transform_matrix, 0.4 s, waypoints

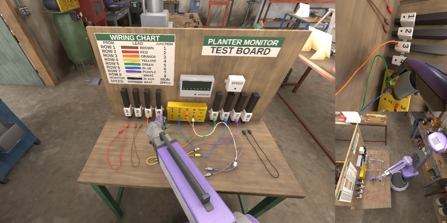R 694 34 958, 24 -73 -64, 92 38 -8, 0, tips 15 39 122, 16 62 122, 7 32 72, -8 28 65, -17 31 57. Base. Camera 38 156 1692, 73 -14 -67, -19 -98 0
matrix: -0.299 0.923 0.242 0.694 0.571 0.377 -0.730 0.034 -0.764 -0.080 -0.640 0.958; gripper: 0.000; thumb: 0.015 0.039 0.122; index: 0.016 0.062 0.122; middle: 0.007 0.032 0.072; ring: -0.008 0.028 0.065; little: -0.017 0.031 0.057
base: 0.000 0.000 0.000

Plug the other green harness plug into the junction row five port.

matrix: -0.533 0.646 0.547 0.711 0.365 0.758 -0.540 0.007 -0.764 -0.088 -0.639 0.956; gripper: 0.001; thumb: 0.021 0.074 0.100; index: 0.023 0.028 0.106; middle: 0.007 0.032 0.071; ring: -0.008 0.029 0.062; little: -0.016 0.031 0.057
base: 0.000 -0.001 0.000
